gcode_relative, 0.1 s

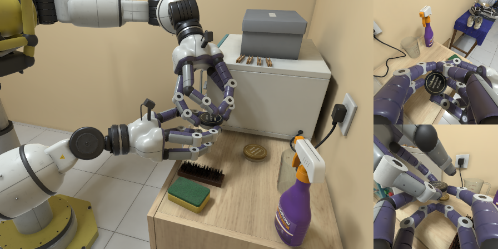R 885 130 97, 73 68 -9, 68 -73 0, 62, tips 29 -46 234, 29 42 234, -29 10 233, -29 -9 233. L 901 128 166, 52 -51 -69, -69 -72 0, 0, tips 29 11 231, 29 -9 231, -29 -46 234, -29 47 234. Camera 1096 -485 501, -36 79 -51, 91 42 1

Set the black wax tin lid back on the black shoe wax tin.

T1 G91 G1 X0.0 Y0.0 Z0.0 A0.0 B0.0 C0.0 S46.8
T2 G91 G1 X0.1 Y-0.1 Z-3.3
T2 M100 (thumb) 0.0 5.2 2.2
T2 M100 (index) 0.0 -6.4 4.3
T2 M100 (middle) 0.0 -7.4 2.2
T2 M100 (ring) 0.0 7.0 2.2
